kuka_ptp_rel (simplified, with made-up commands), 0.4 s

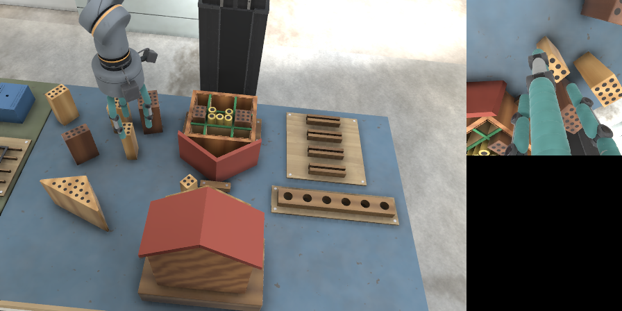R joints 41 -26 54 88 -11 45 -33, 587 -210 936, 0 1 -100, 11 -99 -1, 64. Torso joints 873. Base. Camera 1177 45 1666, -58 0 -81, -8 100 6

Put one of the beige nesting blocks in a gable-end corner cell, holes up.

PTP_REL {A1 2.65, A2 -3.38, A3 2.40, A4 -0.45, A5 0.20, A6 -2.88, A7 1.97}
